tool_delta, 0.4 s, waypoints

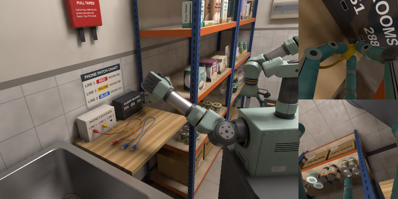R 498 485 933, 0 100 0, -100 0 1, 142, tips 0 -82 147, 71 41 147, -71 41 147. L -65 537 1202, -57 71 41, -58 -70 42, 16, tips 0 22 147, 13 -3 144, -12 -1 143. Base. Camera 600, -2 39 92, 100 6 0

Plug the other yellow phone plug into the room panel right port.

R500500500500500500500 L499506506499510497485t500500500i485502493m517501492 B500500500
